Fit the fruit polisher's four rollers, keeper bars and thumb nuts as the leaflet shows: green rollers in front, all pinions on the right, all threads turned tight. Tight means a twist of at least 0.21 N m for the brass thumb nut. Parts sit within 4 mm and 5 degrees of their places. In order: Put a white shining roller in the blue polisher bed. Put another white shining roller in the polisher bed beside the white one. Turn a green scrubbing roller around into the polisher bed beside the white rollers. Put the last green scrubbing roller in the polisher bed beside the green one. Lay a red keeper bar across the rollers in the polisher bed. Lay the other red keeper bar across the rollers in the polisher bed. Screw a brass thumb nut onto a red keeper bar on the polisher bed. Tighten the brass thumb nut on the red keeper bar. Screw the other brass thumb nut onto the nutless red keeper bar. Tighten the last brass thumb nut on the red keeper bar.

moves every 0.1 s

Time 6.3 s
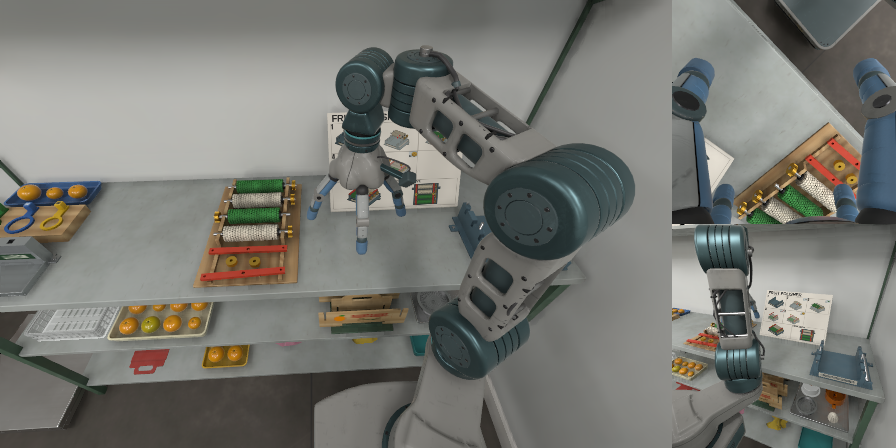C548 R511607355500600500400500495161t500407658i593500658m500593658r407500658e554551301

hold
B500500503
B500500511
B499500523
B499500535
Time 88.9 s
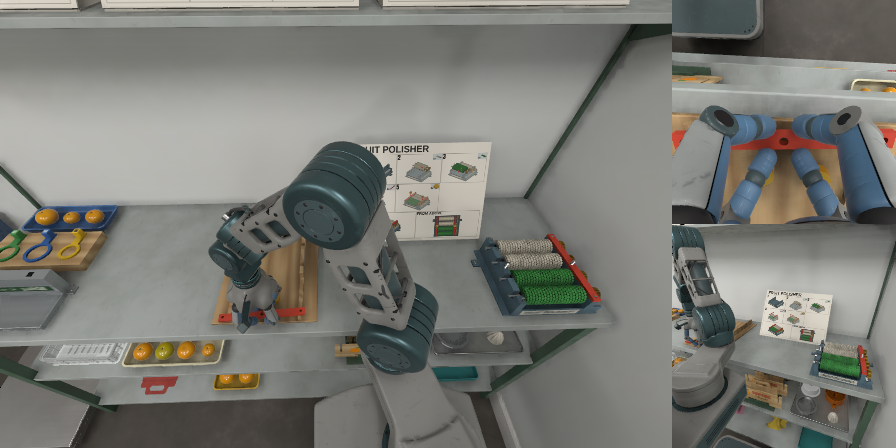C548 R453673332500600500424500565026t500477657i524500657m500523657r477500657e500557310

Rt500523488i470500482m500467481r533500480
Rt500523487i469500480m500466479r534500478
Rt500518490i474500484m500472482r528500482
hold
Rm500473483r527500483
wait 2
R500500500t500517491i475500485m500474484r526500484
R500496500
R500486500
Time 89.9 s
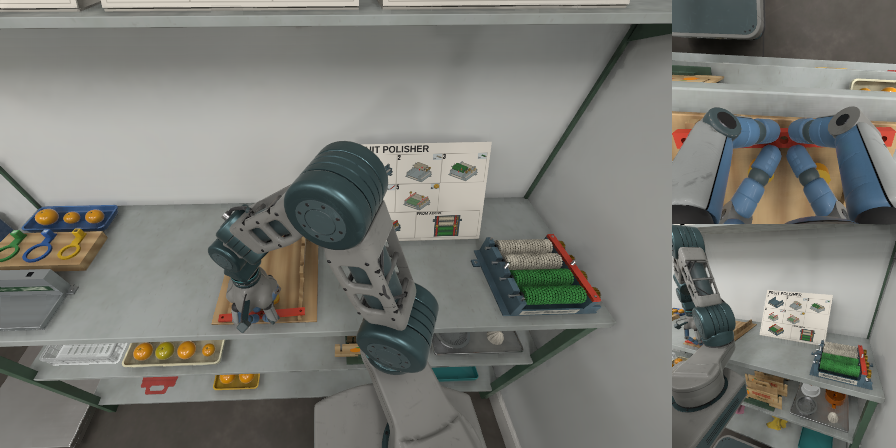C548 R453672332500600500424500565017t500481656i519500655m500517655r482500656e501557310

R501477500500501500500
R507469502500502500500
R514465506500504500500i476500486m500475484
R526465511500508500500r525500484
R538468515500511500500t500516491
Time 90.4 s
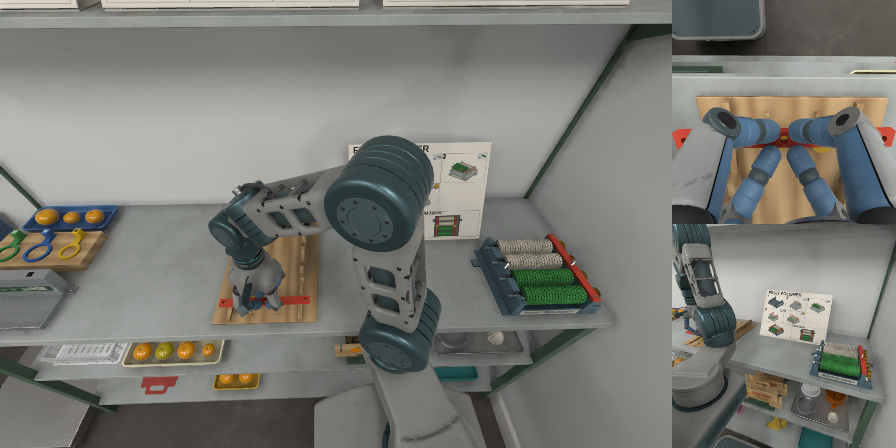C548 R459656334500600500429499570017t500481656i519500655m500517655r482500656e514552306

R548472518500514500500e547496493
R555477521500517499500
R560483522499518499500
R561489522499518499500
R562494521500518499500
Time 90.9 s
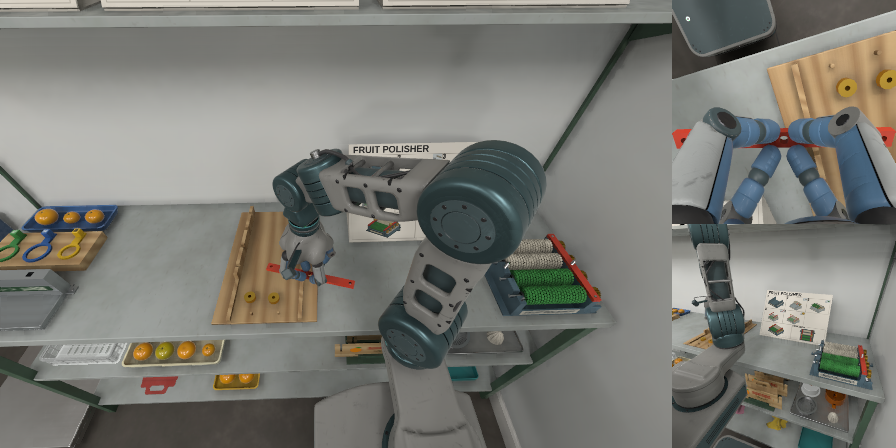C548 R488645344500600500452500588017t500481656i519500655m500517655r482500656e537551300

R563497521500518500500
R564499519500518500500
R565500517500518499500
R564500515500518499500
R565500513500519499500
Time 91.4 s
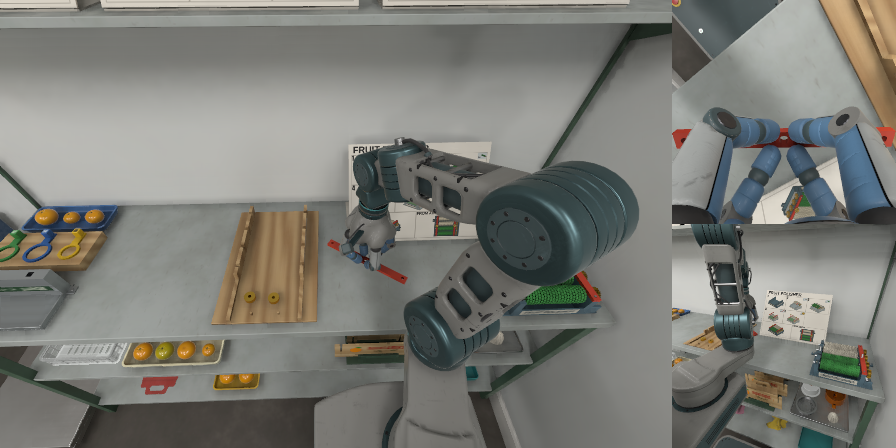C548 R522644354499600500484500599017t500481656i519500655m500517655r482500656e551551294

R566500510500519499500
R566500508500518499500
R565499507500518499500
R565499505501518500500
R566499504501519500500e517499502
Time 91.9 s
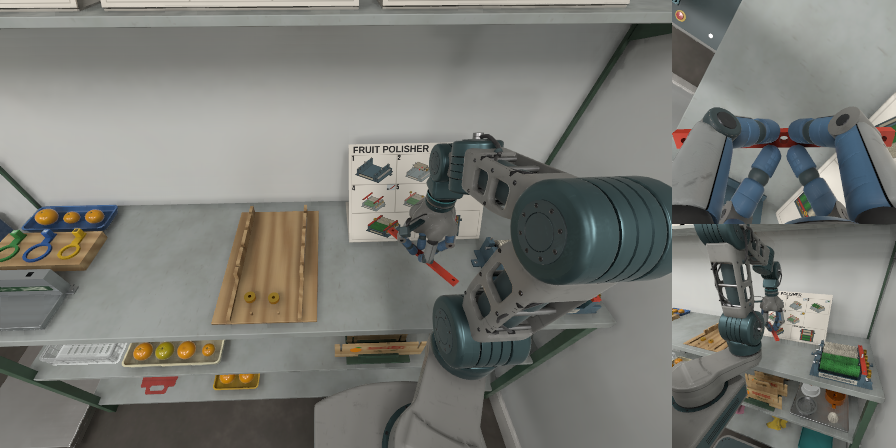C548 R557644358499600500518500598017t500481656i519500655m500517655r482500656e558551291

R567500503500519499500e518499507
R566500503500518499500
R565499503500518499500
R566497502500518499500
R565497502501518499500
